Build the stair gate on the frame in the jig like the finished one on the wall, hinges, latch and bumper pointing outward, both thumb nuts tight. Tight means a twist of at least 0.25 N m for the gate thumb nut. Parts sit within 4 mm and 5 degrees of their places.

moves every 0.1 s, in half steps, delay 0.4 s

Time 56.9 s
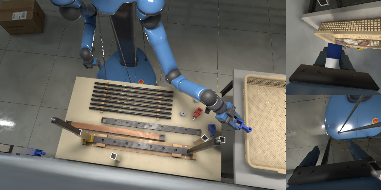C570 R405859435501600507600500493094e412788510 L622759298574547451555499583039e549783378

hold
hold
hold
hold
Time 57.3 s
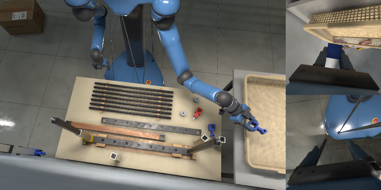C570 R418859434500600507600500493094e422788508 L635759297574547451555499583039e560783377

hold
hold
hold
hold
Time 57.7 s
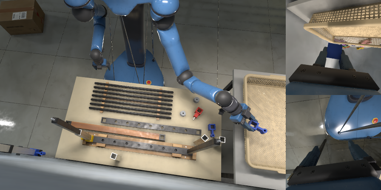C570 R417859434501600507600500493094e422788508 L633758297574547451555499583039e559783377

hold
L494474491501496503500
L486446481503490507500
L473420472502486511500
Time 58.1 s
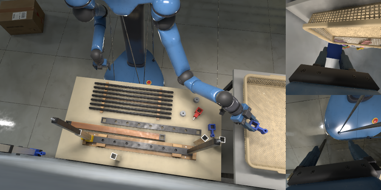C570 R417859434501600507600500493094e422788508 L634758297574547452555499583039e559783377

L466400465501484513500
L459392460503484514500
L453394459504484515500
L444398458508484517500
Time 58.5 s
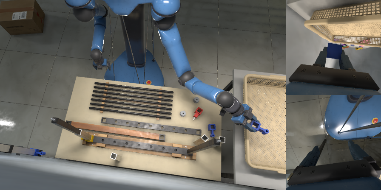C570 R417859434501600507600500493094e422788508 L632750294574550456551500586039e560774369

L437402458511486519500
L428404464514488519500
L420406473513488516500
L413410482511490512500
